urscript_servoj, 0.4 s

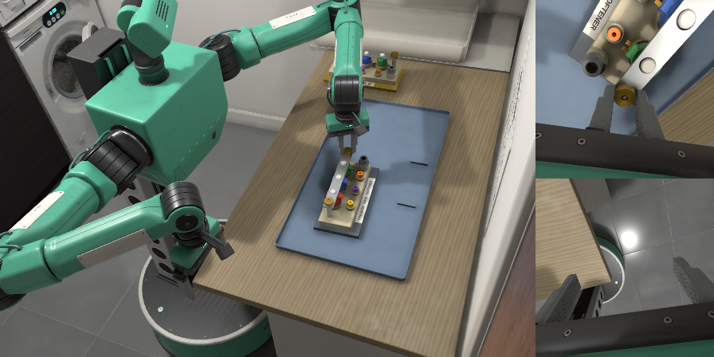R joints 140 71 -120 120 -68 99 -134, 440 -372 246, 0 0 -100, 0 -100 0, 110. L joints 99 50 -96 118 -85 88 -166, 500 211 108, 0 0 -100, -81 -59 0, 24. Torso joints 577. Base. Camera 956 -796 1161, -42 56 -72, 86 49 -12
servoj([2.4483, 1.2404, -2.0878, 2.0914, -1.1835, 1.7202, -2.3338]) # right
rq_move(0) # right
servoj([1.7269, 0.8801, -1.6718, 2.0668, -1.4751, 1.5391, -2.9028]) # left
rq_move(200) # left
set_torso([0.577])
set_base([0.000, 0.000, 0.0000])

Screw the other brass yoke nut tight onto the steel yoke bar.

servoj([1.7255, 0.8799, -1.6722, 2.0671, -1.4757, 1.5390, -2.9102]) # left
rq_move(177) # left
